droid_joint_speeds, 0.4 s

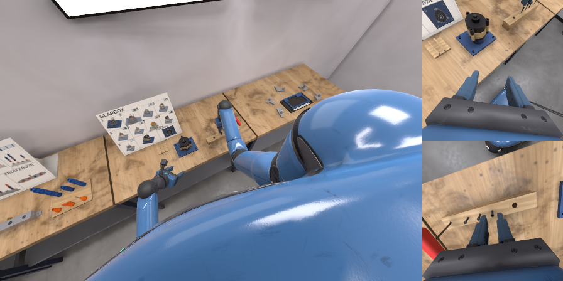R joints 17 21 76 0 -96 -10, 544 -354 86, 0 0 -100, 11 99 0, 22. L joints -20 -18 120 22 -68 145, 394 20 136, 39 -52 -76, -80 -60 0, 60. Torso joints 831. Base. Camera 89 -31 881, 45 -24 -86, -47 -88 0

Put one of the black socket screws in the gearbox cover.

[0.00, 0.00, -0.01, 0.00, 0.02, 0.00, 0.76, 0.00, 0.00, 0.00, 0.00, 0.00, 0.00, 0.36, 0.000, 0.000, 0.000, 0.000]
